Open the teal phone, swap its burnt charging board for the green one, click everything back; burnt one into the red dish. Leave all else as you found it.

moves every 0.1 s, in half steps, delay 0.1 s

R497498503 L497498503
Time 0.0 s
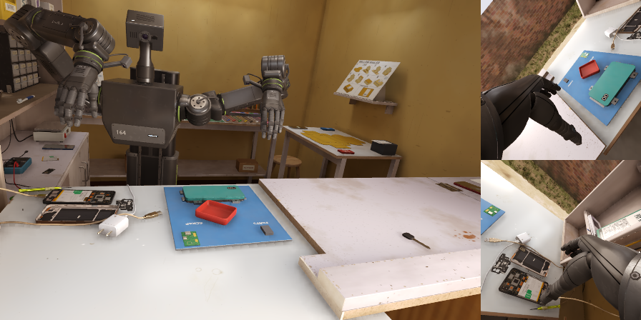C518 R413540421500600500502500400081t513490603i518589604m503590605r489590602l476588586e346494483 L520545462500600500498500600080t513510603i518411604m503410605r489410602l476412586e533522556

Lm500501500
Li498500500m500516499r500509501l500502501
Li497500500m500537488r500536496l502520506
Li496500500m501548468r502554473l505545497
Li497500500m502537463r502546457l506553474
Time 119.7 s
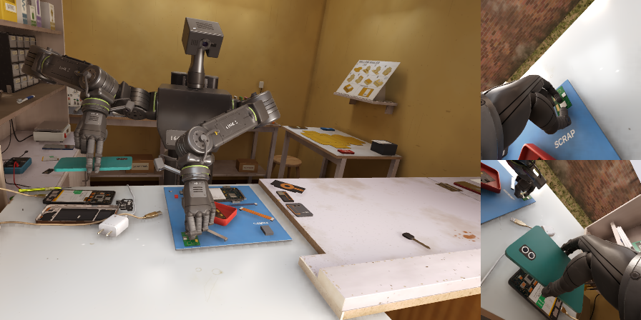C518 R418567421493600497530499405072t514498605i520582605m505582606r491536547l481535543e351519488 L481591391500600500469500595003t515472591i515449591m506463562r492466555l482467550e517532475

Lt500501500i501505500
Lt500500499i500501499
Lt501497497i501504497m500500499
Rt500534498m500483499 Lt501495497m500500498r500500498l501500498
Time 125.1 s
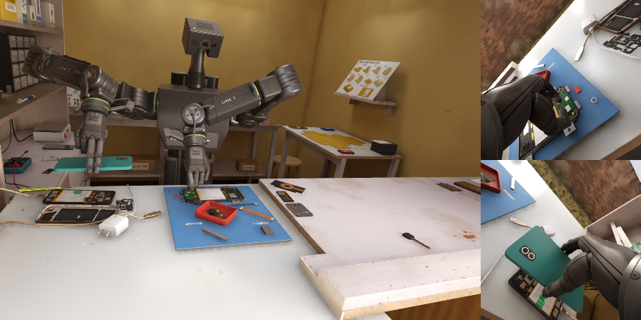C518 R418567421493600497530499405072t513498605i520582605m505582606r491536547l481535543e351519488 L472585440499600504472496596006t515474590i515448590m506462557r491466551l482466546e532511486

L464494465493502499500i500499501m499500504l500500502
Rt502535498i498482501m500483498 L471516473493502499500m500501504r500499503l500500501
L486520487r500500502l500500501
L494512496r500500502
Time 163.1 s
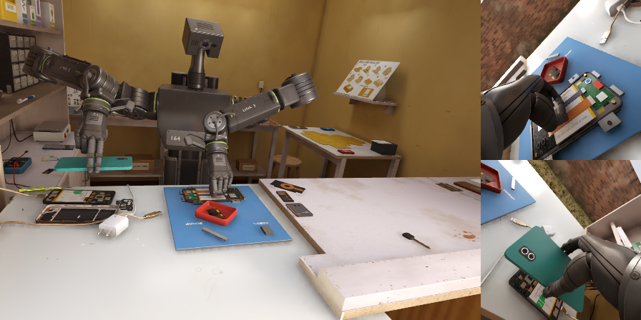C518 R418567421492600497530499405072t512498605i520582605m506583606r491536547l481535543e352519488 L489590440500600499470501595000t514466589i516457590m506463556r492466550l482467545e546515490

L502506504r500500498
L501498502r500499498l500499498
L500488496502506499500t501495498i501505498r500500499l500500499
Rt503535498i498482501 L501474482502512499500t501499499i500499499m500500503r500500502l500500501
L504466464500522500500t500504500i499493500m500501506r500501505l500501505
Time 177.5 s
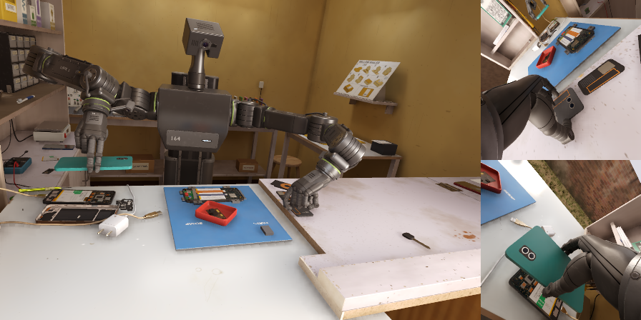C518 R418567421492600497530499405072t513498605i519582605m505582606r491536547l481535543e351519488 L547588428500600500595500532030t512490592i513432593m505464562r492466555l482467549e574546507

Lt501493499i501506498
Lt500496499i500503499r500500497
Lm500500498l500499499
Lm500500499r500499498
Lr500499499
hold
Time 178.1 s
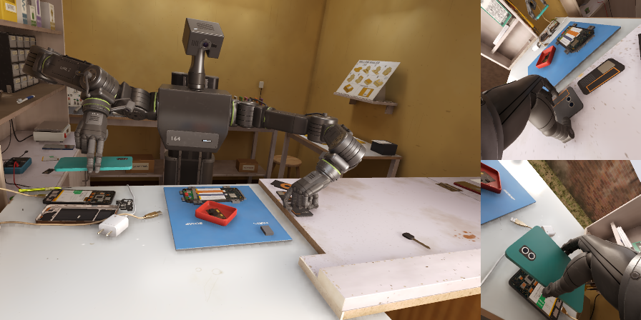C518 R418567421492600497530499405072t513498605i519582605m505582606r491536547l481535543e352519488 L547588428500600500595500532028t513489591i513433591m505463558r492465551l482466547e574546507

hold
L483488507
L465474515
L437468526t501495499i501505499e507480512
L412468539
L396476546t500493499i501507499
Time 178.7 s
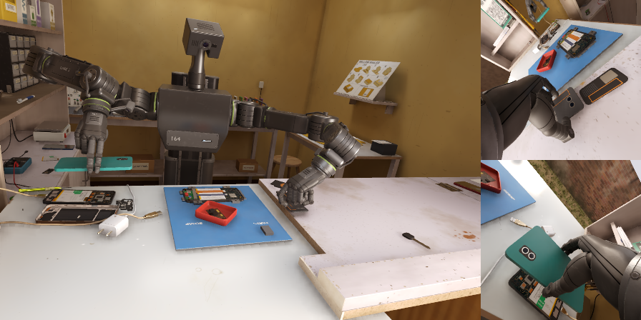C518 R418567421492600497530499405072t513498605i519582605m505582606r491536547l481535543e351519488 L541585431500600500595500532027t513488591i513433591m505463558r492465551l482466547e576544509

L388484549
L385492551t500492498i501509498m500500499r500500499l500500499
Rt500534498i500482501 L385498551e496490495
L386504550499502503500t500491498i501511497m500500498r500500498e490486487
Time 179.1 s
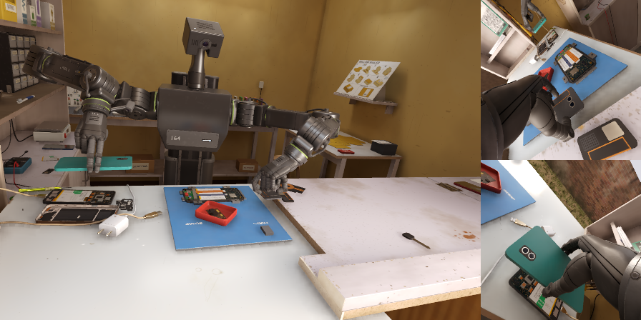C518 R418567421492600497530499405072t513498605i519582605m505582606r491536547l481535543e351519488 L522582438501600500595499532027t513488591i513433592m505463558r492465551l482466546e576542510

L394510547
L412518539t500490497i502512496m500499498r500499499l500500499
L436522529t500489497i502513496r500499499
L462518518
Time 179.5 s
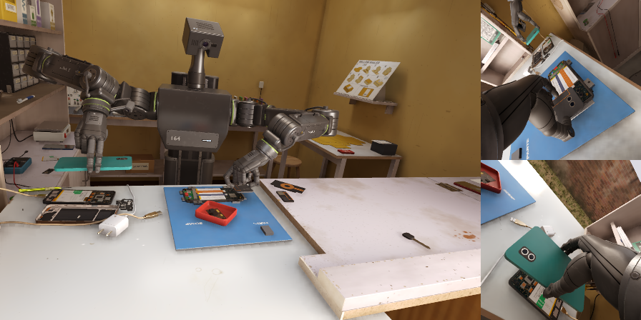C518 R418567421492600497530499405072t511497605i520582605m506582606r491536547l481535543e351519488 L505584445500600499595500531027t514488591i513433592m505463556r492465549l482466545e575541508

L482510510t500487497i502514496m500500499r499500499l500499499
Rt503535498 Li502515495
Lt499486496i502516495m500500498r500499499l500499498
hold
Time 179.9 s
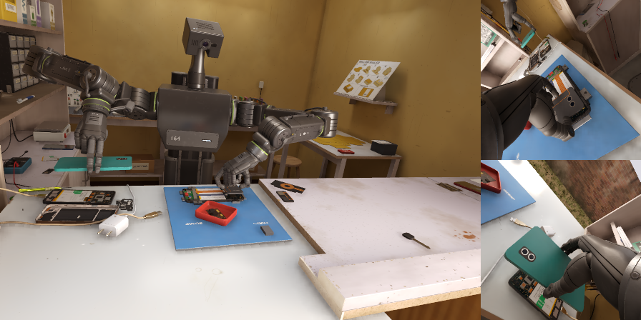C518 R418567421492600497530499405072t511498605i520582605m506582606r491536547l481535543e351519488 L502586447500600499595500531027t514488592i513433592m505463555r491465549l481465544e574541507

hold
hold
hold
Rt503535498m499483499 L501500502
hold
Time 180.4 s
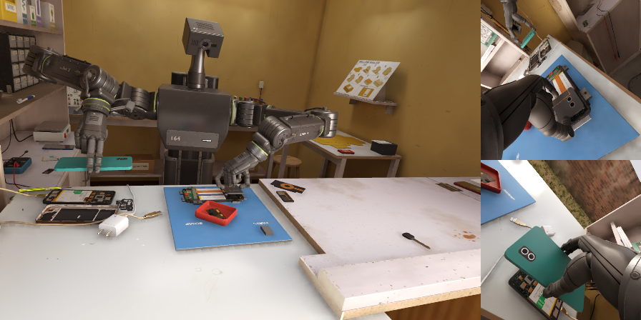C518 R418567421492600497530499405072t512498605i520582605m506582606r491536547l481535543e351519488 L502586447500600499595500531027t513488592i513433592m505462553r492464548l481465543e574541507

hold
L501508502500502500500
L501514502502504499500
L501518502
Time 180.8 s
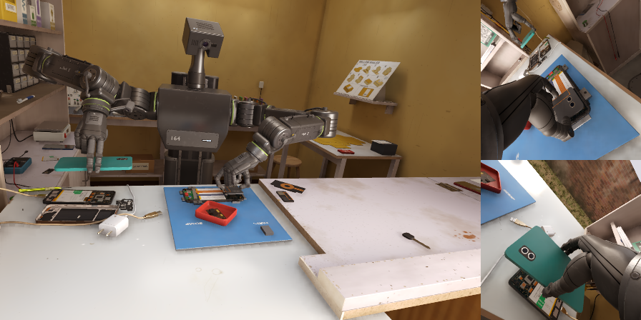C518 R418567421492600497530499405072t513498605i520582605m505582606r491536547l481535543e351519488 L502587447500600499595500531027t513488592i513433592m505462553r492464548l481465543e574541507

L501518502500504500500
L501518502
L500522500
L500526500
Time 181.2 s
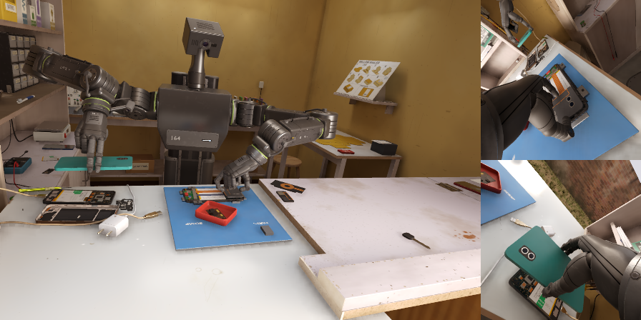C518 R418566422492600496530499405072t513498605i520582605m505582606r491536547l481535543e352519488 L502588447500600499596501529027t513487591i513432591m505462553r492464548l481465543e574543507

L500530500t501485496r499500499
L500530500
hold
hold
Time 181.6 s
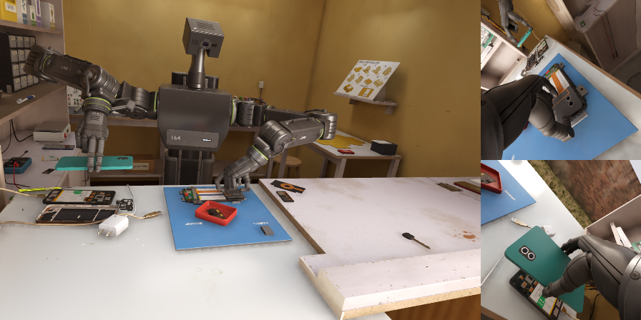C518 R418566422492600496530499405072t513498605i520582605m505582606r491536547l481535543e352519488 L502589447499600499596501529028t513487590i513432590m505462553r491464547l481465543e574543507

L498514501
L498502501t501489498i502512498
Rt503535498i498482501 L498498501t500496500i500505500
Lt500501500i500499500
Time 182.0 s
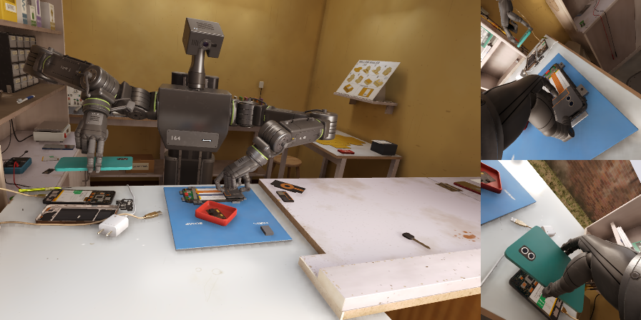C518 R418567421492600497530499405072t513498605i520582605m505582606r491536547l481535543e352519488 L502589447500600500596500529028t514487591i513432591m505462553r491464547l481465543e574543507

Lt499501500
Lt498502500i499497502
Lt499503501i499496503
Rt500535498 Lt500503501i500498502
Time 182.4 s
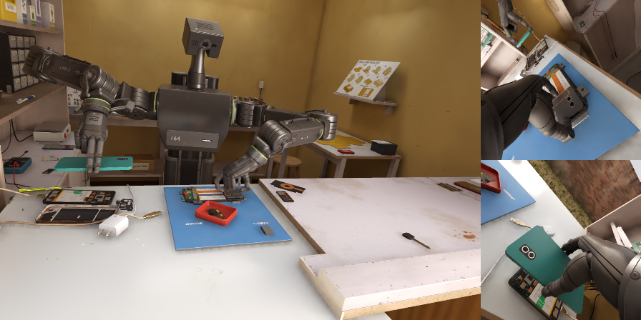C518 R418567421492600497530499405072t514498605i519582605m505582606r491536547l481535543e351519488 L502589446500600500596500529032t513490591i513429593m505462553r491464547l481465543e574543507

hold
Lt500501501
L501494502
L503488503
L519476503m500500501r500500501l500500501
